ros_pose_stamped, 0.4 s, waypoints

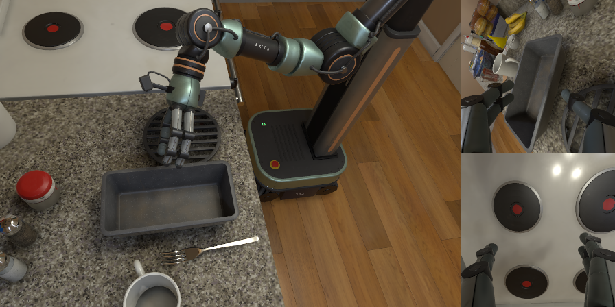R 656 -237 1062, 0 0 -100, 0 100 0, 126, tips 0 -75 146, 12 74 147, -12 74 147. L 627 478 1015, 32 71 -63, 22 -70 -68, 76, tips 0 47 146, 12 -46 147, -12 -47 147. Camera 623 818 1558, -18 -51 -84, -98 17 11
right_pose: {position: {x: 0.6563, y: -0.2373, z: 1.0619}, orientation: {x: 0.000, y: -1.000, z: 0.001, w: 0.001}}
right_gripper: {position: 0.1261}
right_thumb: {thumb_x: 0.0000, thumb_y: -0.0749, thumb_z: 0.1456}
right_index: {index_x: 0.0115, index_y: 0.0736, index_z: 0.1467}
right_middle: {middle_x: -0.0115, middle_y: 0.0736, middle_z: 0.1467}
left_pose: {position: {x: 0.6269, y: 0.4775, z: 1.0145}, orientation: {x: -0.902, y: -0.039, z: -0.195, w: 0.384}}
left_gripper: {position: 0.0758}
left_thumb: {thumb_x: 0.0000, thumb_y: 0.0465, thumb_z: 0.1459}
left_index: {index_x: 0.0115, index_y: -0.0460, index_z: 0.1466}
left_middle: {middle_x: -0.0115, middle_y: -0.0468, middle_z: 0.1467}

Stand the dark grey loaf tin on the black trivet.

right_pose: {position: {x: 0.6564, y: -0.2372, z: 1.0619}, orientation: {x: 0.000, y: -1.000, z: 0.001, w: 0.001}}
left_pose: {position: {x: 0.6255, y: 0.4856, z: 0.9813}, orientation: {x: -0.902, y: -0.034, z: -0.195, w: 0.383}}
left_gripper: {position: 0.0654}
left_thumb: {thumb_x: 0.0000, thumb_y: 0.0432, thumb_z: 0.1457}
left_index: {index_x: 0.0115, index_y: -0.0380, index_z: 0.1466}
left_middle: {middle_x: -0.0115, middle_y: -0.0388, middle_z: 0.1466}
